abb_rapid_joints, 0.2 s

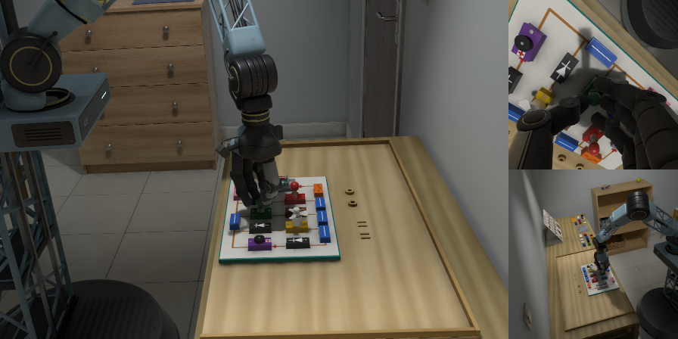R joints -16 46 -47 119 56 40 168, 582 -207 80, 1 0 -100, -54 84 0, 14, tips 0 -18 176, 30 9 177, 0 19 178, -30 8 177. Torso joints 488. Base. Camera 578 -1379 708, -1 90 -43, 100 -2 -6
MoveAbsJ [-15.9,46.0,-47.4,119.4,56.0,40.1,167.8], vmax, fine, tool0;
g_MoveTo 13.7;
Set_thumb [0.0,-17.8,175.7];
Set_index [30.3,9.2,177.2];
Set_middle [0.0,19.3,178.0];
Set_ring [-30.3,7.9,177.4];
Set_torso [487.7];
Set_base [0.0,0.0,0.0];

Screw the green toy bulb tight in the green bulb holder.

MoveAbsJ [-15.9,46.1,-47.2,119.4,55.9,40.1,167.5], vmax, fine, tool0;
g_MoveTo 0.0;
Set_thumb [0.0,-14.2,174.2];
Set_index [30.3,9.5,177.2];
Set_middle [0.0,14.9,176.9];
Set_ring [-30.3,8.4,177.3];
Set_base [-0.1,0.0,0.0];
